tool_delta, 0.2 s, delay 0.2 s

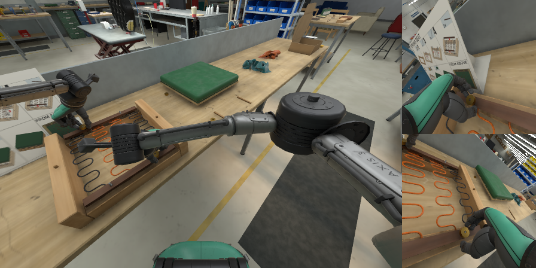R -151 384 265, 0 100 3, -2 -3 100, 34, tips 15 23 124, 24 71 125, 6 71 125, -10 40 66, -21 39 59. L -492 384 407, -4 100 -1, 100 4 -6, 28, tips 15 -25 125, 23 -69 126, 6 -68 126, -10 -40 66, -21 -40 59. Base. Head 0 38. Camera 466, 0 73 68, 100 0 0

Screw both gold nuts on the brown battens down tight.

R500500500500500500499t500500500i500500500m500500500r500500500l500500500 L500499503500500502475t502473490i499514496m500514495r500500497l500500498 B500500500
